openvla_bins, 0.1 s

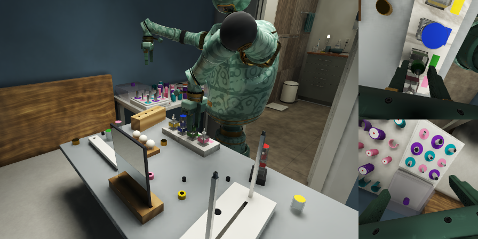R -196 -377 1379, -1 91 41, -12 40 -91, 110. L 59 28 892, -3 91 41, 70 -28 66, 36. Base. Camera 1275, 2 -91 -41

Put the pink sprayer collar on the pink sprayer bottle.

128 128 128 128 128 128 255 128 119 123 128 120 124 83 128 128 128
